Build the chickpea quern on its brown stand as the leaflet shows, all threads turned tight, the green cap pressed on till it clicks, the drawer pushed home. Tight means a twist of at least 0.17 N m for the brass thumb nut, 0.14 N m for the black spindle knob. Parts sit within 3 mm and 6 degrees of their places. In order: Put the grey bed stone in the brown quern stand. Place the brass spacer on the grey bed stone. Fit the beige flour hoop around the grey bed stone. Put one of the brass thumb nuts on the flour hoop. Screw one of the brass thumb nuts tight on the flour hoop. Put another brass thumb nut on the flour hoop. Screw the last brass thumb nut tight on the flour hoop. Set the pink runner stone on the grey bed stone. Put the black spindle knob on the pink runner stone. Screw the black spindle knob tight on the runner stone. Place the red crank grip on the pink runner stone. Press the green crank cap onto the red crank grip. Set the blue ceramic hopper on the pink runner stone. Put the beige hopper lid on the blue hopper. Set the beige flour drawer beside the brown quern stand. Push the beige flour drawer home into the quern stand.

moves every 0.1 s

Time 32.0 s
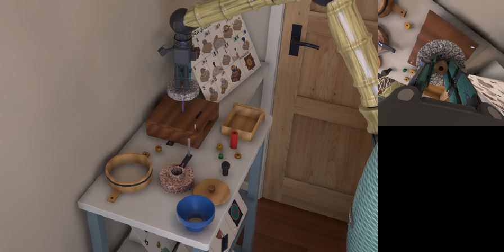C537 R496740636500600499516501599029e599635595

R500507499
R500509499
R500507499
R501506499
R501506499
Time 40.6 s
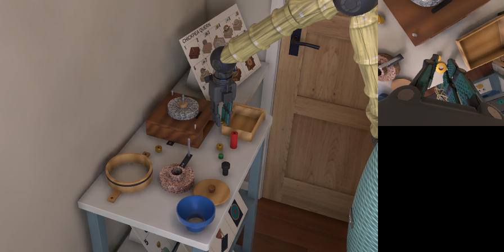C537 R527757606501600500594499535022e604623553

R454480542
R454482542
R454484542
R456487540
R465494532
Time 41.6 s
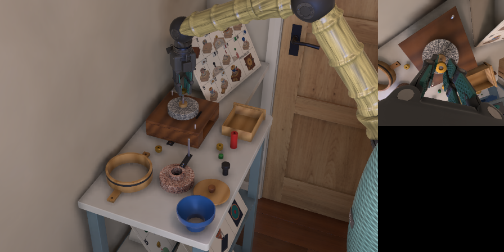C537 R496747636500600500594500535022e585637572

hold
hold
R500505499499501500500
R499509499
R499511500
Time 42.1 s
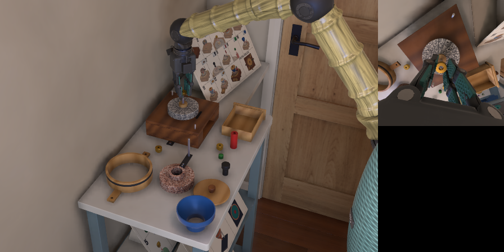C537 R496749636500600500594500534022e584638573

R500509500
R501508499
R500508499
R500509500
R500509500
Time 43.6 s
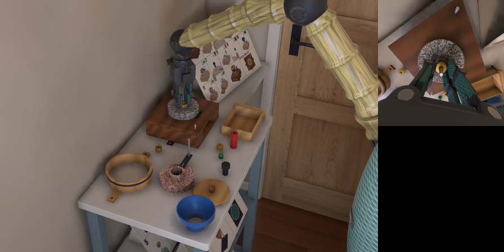C537 R496759636500600500594500534022e581641575

hold
hold
hold
hold
hold
hold
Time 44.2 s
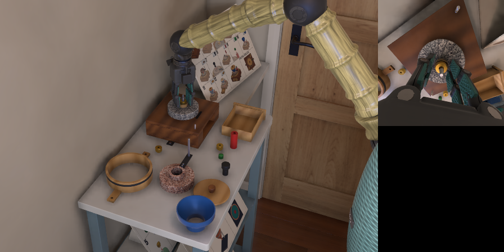C537 R496760636500600499594500534037e580641575

R500488500
R500476500
R500470496500501500500
R497474489500503500488
R490485473500507500500
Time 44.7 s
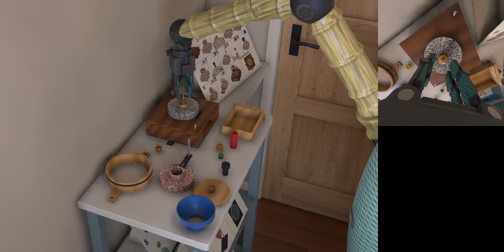C537 R495749634500600499595500532034e584637571

R484495457500511500500
R480504446500515499500
R479509443500516500500
R480514443500516500500
R480516443500516500500
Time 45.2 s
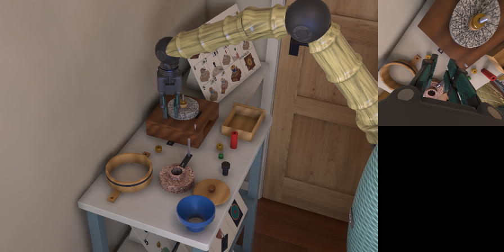C537 R484752604500600500600500503025e577640549

R480518443500516500500
R480519443500516500500e490510472
R480520444499516500500e494506489
R481521446499515501500e495505498
R481523447500515501500e493507500
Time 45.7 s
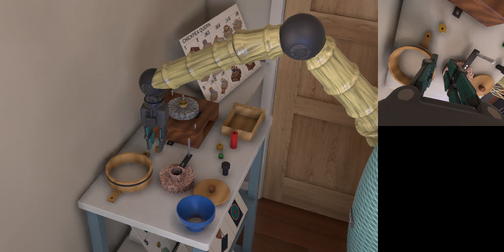C537 R473763573500600500597500474025e572645536

R481523449500514501500e490509499
R485522460499511501500e490509501
R491519474499507500500e492508504
R496510488e496504505
R499503496500501501500e499500504
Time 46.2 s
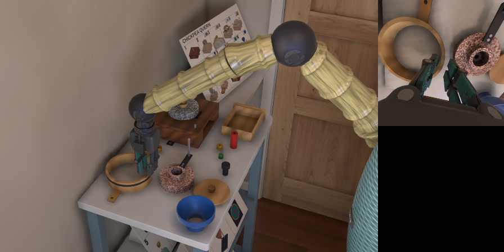C537 R467772558500600500592500460025e567650536

Re501499502
hold
R500500501499500500500
hold
R500503500
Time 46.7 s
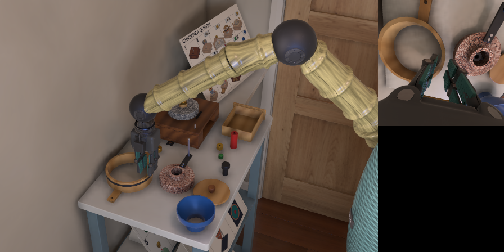C537 R467772558499600499592500460025e567650537

R500510500
R500515500
R500515501
R501510500
R501505500
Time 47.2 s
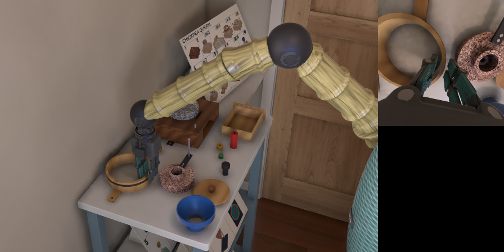C537 R467779558500600499592500460025e565652537

hold
R500500500
hold
R500499499501500500474
hold
hold
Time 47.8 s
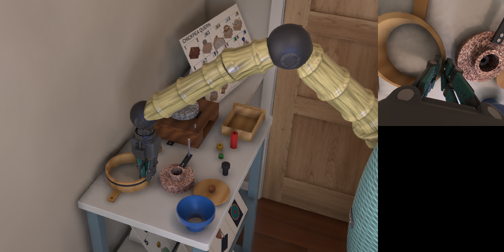C537 R467779558500600500592500460012e565652536

hold
hold
hold
R501490502500499500500
R503478505500498500500
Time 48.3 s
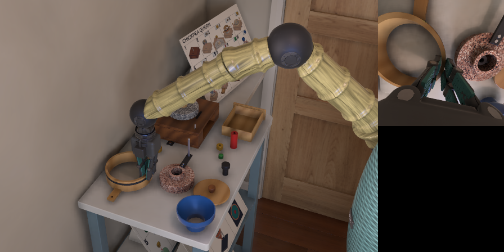C537 R467776558500600500592500461011e565652537

R509467516500496500500
R515461527500493500500
R520461538500490500500
R523464544500489500500
R525467546500488500500
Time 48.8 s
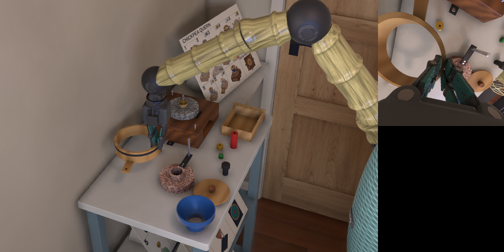C537 R476759574499600500597500474011e577640547

R526470547500487500500
R526473549500487500500
R527477551500487499500e526485539
R527479551501487499500e527488540
R527481552501486500500e528490538
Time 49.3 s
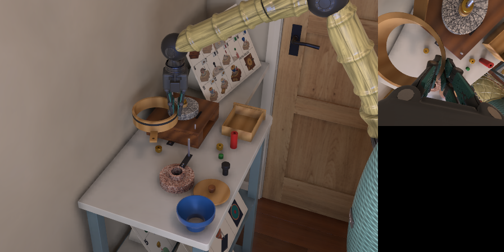C537 R492744604500600500600500501011e592631568

R528485552500486500500e527493538
R528488553500486500500e527495539
R528494554501486500500e526498540
R528501553501486500500
R526514548500487500500
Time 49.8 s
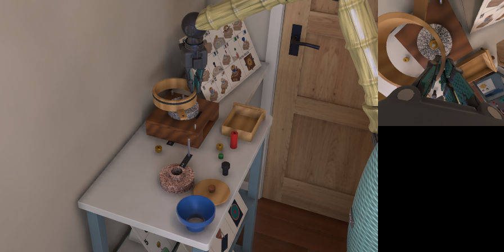C537 R507741632500600499596500528011e606629590

R522525541500489500500
R513530526501493500500
R506527511
R502515502
R500504499
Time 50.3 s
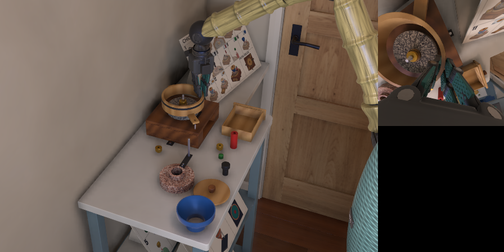C537 R512754642500600500593500536011e607634601

hold
hold
R500504499
R501508499500500501500
R501510499
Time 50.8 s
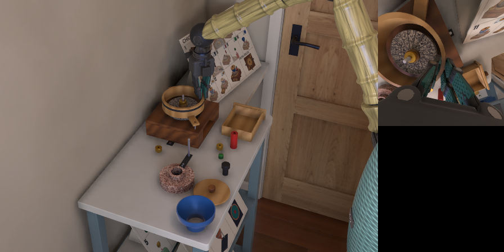C537 R512756642500600500593500536011e607634601

R501509499
R500505499
hold
hold
hold
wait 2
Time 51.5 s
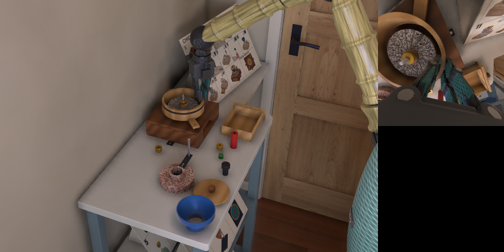C537 R512759642499600500593500536011e606635601

R500503500
R500508500
R500509500e499504507
R500506499e501503506
R501502499e500502503
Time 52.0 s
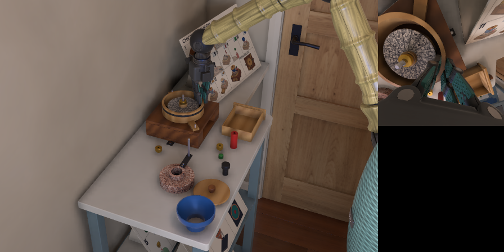C537 R512762642499600500593501536011e605636603

Re499501500
hold
hold
R501502500500500500515
hold
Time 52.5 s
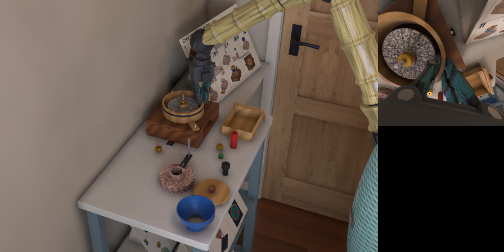C537 R513762642500600500593500536023e605636603

hold
hold
hold
hold
R500488499
R501477496500497500510
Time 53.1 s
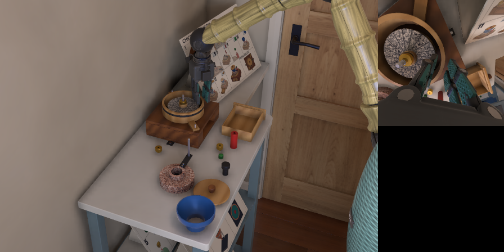C537 R513759642500600500593501536026e606636603

R506476484500487500500
R512484471500476500500
R516495460500465500500
R519504453500459500500e527495511
R520511449500456499500e523499515
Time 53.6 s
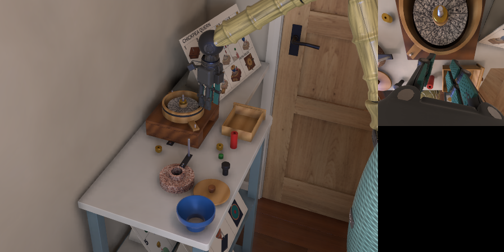C537 R520755623499600500558500581036e618631604

R520516449500456499500e517502517
R519525452500458500500
R517531457499462500500
R512531469499474499500
R506527484499486499500
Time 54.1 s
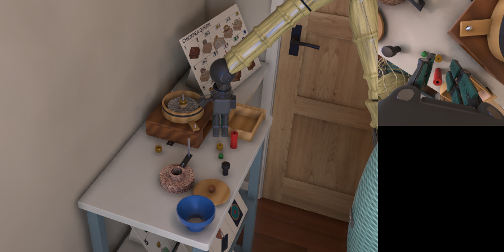C537 R529769601500600500497500600036e621633611

R502516494
R501505498499499500500
hold
R500499499
hold
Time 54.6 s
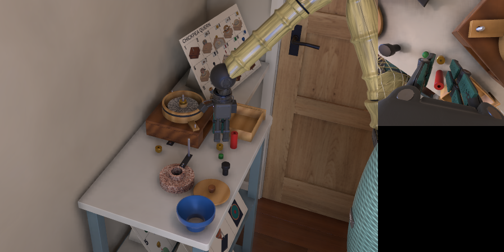C537 R529772600500600499495501600036e619634612

hold
R500512499
R500525499500500501500e484508502
R499530499e482510502
R499525500e483508501
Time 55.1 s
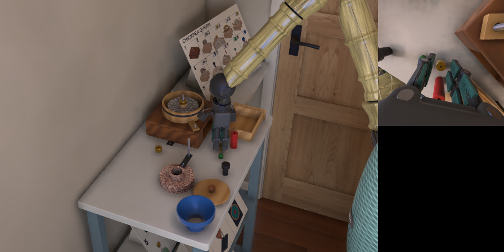C537 R528782600499600499495501600036e613637612

R500514500e489505500
Re497501500
R501500499
hold
hold
hold
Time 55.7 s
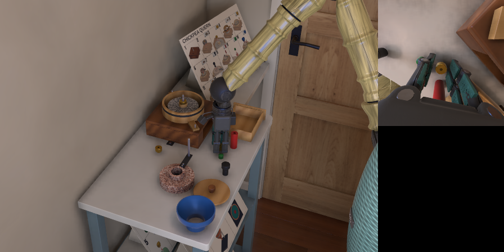C537 R529784600499600499495501600036e611638612

R500500500500500500464
hold
hold
hold
hold
hold
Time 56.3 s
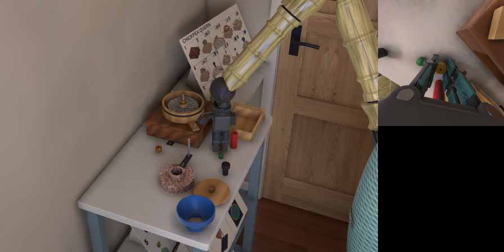C537 R529784600499600499495501600021e611638612

R500489500500499500500
R499478500500496500500
R495469501501485500500
R491465502501473500500e522507524
R487469504500464500500e519515533
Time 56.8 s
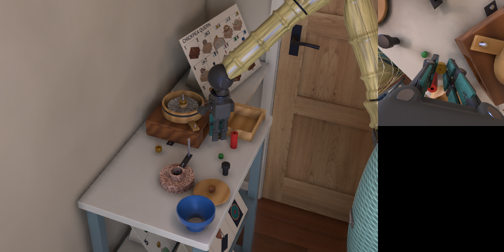C537 R526772601499600500473500596021e619638617

R487477505500459499500e512520534
R486483505500457499500
R485486504500457500500
R486488504500457500500
R486490504500457500500
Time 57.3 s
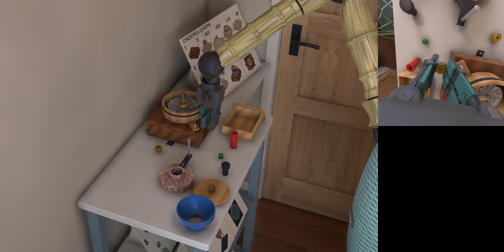C537 R519763604500600499412500548021e622650634

R485492504500457500500e496524523
R486493504500457500500e495524521
R486494505500458500500e494522518
R486495504500458501500e493521515
R486497504500458501500e492519513
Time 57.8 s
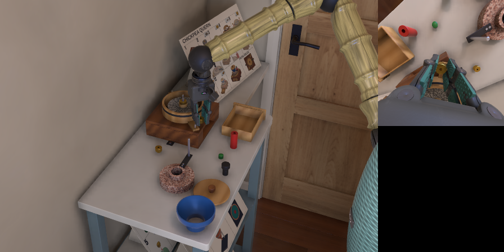C537 R511759607500600499407500462021e619662644

R487498504501460500500e492518511
R490500503501469500500
R493502501500479500500
R497501500500489500500
hold
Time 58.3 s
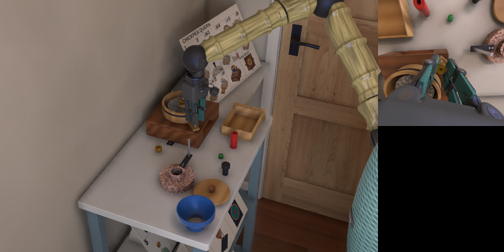C537 R507759608500600500431500427021e615668647

hold
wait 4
R501499498
hold
R500500499
R500500500
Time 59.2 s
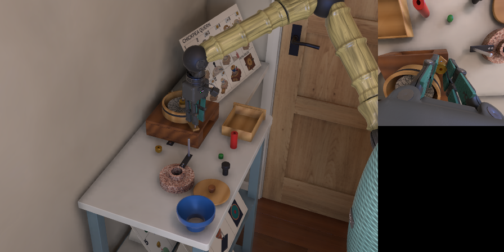C537 R507759608500600500431500428021e615668647

R500502500
R500505499499500499500
R500507499499497499500
R500507499500493499500
R501505500500490500500
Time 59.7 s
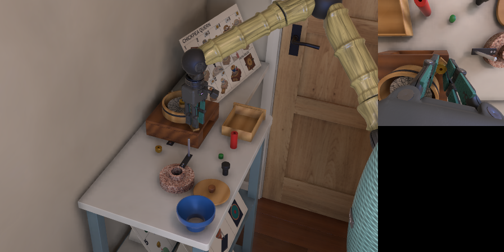C537 R507763608501600499436500423021e614670648

R500504499500488500500
R500504499500488500500
R500505499500489500500
R500504499500491500500
hold
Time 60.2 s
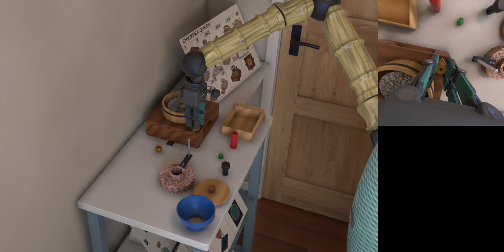C537 R507764608501600500452500412021e614672649

hold
R500502499500522500500e500495496
R500502499500545500500
R500502499500555500500e499480485
R500502499500557500500
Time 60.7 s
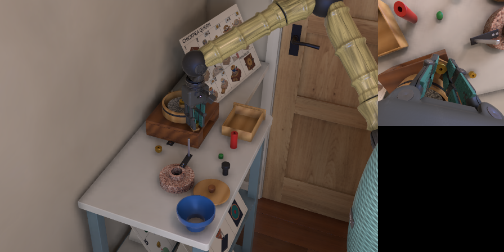C537 R507764608501600499409500458021e614667646

R500502499501557500500e498477480
R500502499501557500500
R500502499500557500500
R500502499500558500500e495473471
R500502499501558500500
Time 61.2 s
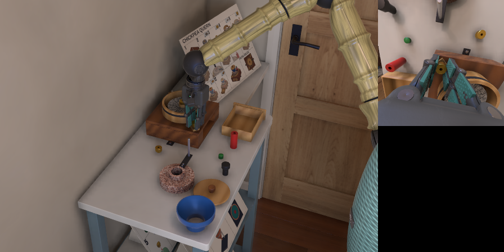C537 R507764608499600498419501559021e612654633

R500502499501557500500
R500502499500557500500e491474462
R500502499500558500500
R501502499501558500500e488477456
R500502498501557499500
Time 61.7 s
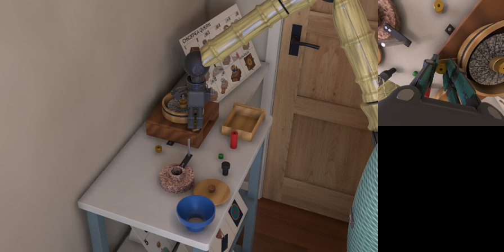C537 R507764608498600500512501599021e608640612

R500502498500557499500
R500502498500558500500
R501502498500558500500
R501502498500557499500e481491450
R500502498500557499500
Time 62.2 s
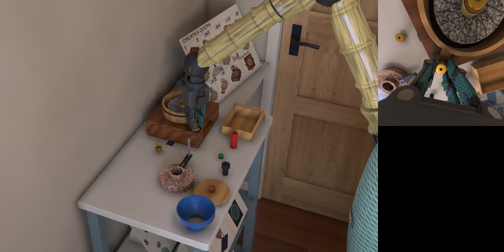C537 R507764608499600500593501537021e599632586

R500502498500558500500
R500502498501558500500e479500449
R500502498501557499500
R500502498500557499500
R500502498500555499510
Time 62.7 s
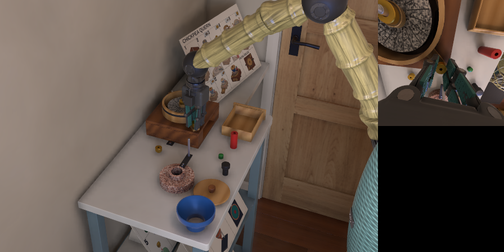C537 R507764608500600500584500445021e589632560

R500502498501536499508
R500502498501514500500
hold
R501499501500498500500
R500499500500479499500e508496520
